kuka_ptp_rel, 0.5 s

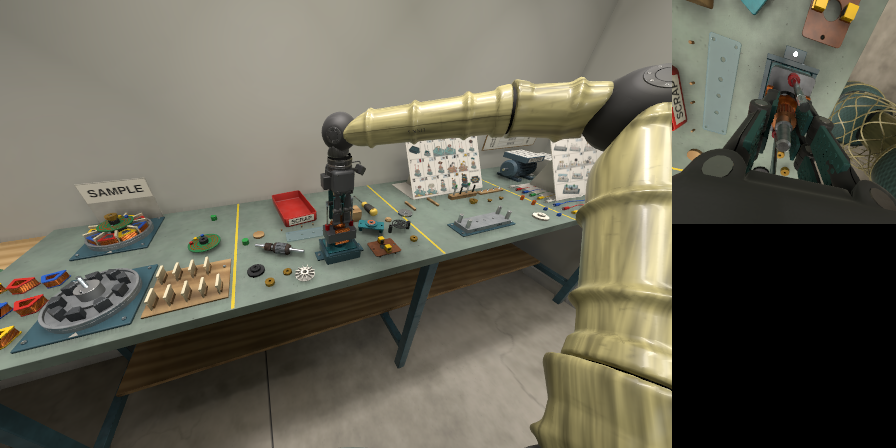R joints 136 42 55 108 121 80 -40, 680 -185 140, 1 0 -100, -100 -6 -1, 23. Torso joints 429. Base. Head -15 33. Camera 137 -25 478, 81 -22 -54, -27 -96 0

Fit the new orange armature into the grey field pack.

PTP_REL {A1 -0.51, A2 -0.02, A3 -0.30, A4 0.23, A5 -0.48, A6 -0.66, A7 0.14}
GRIP(0.0)
